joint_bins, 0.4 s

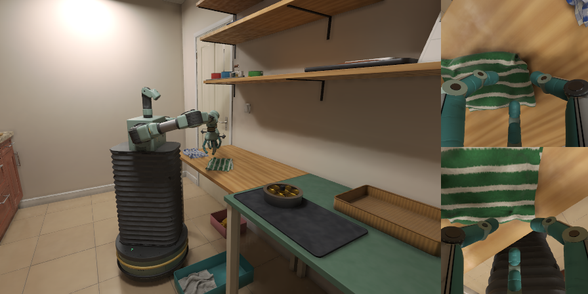R joints 108 10 -100 94 -104 98 -4, 466 21 123, 1 0 -100, -57 -83 -1, 51, tips 0 -33 147, 29 17 146, -29 17 146. L joints 94 39 -81 109 -127 123 139, 466 177 124, 1 0 -100, -37 93 -1, 50, tips 0 33 147, 28 -17 147, -29 -17 147. Torso joints 261. Base. Camera 632 -1552 546, -6 97 -24, 100 7 1

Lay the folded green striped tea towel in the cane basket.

126 128 128 129 125 129 152 91 128 128 128 128 128 128 128 128 128 131 128 121 128 134 119 83 90 128 128 128 128 128 128 128 128 128 128 128 128 128
